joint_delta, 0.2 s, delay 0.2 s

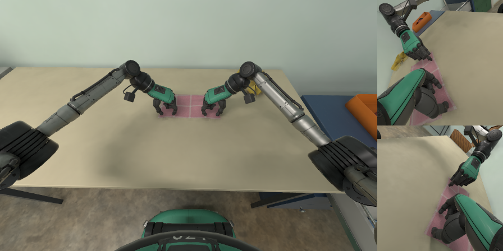R joints 54 28 -42 77 79 -80 -60, 542 -99 795, 0 0 -100, 2 100 0, 23, tips 15 20 124, 15 73 125, 6 43 74, -10 40 66, -22 39 60. L joints 63 32 -56 75 90 -74 -62, 547 93 795, 0 0 -100, 1 100 0, 22, tips 15 -21 124, 15 -72 125, 6 -44 74, -10 -40 66, -21 -39 60. Torso joints 215. Base. Head 0 45. Camera 146 0 1254, 59 0 -81, 0 -100 0

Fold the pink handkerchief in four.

R498498499492500503494499t500500500i500500500m500500500r499500500l501500500 L499498498494499500497487t501491499i501508499m500500495r500500495l501500497 B500500500
